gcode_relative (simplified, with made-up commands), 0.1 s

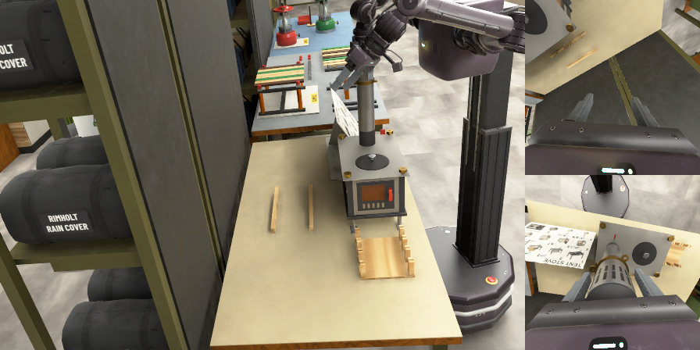R 398 46 491, 0 0 -100, 0 100 0, 80. L 573 329 566, 63 -23 -74, 64 69 33, 70. Base. Camera 980 1650 1061, -9 -87 -48, -97 18 -14

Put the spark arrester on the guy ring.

T1 G91 G1 X-0.2 Y0.0 Z11.5
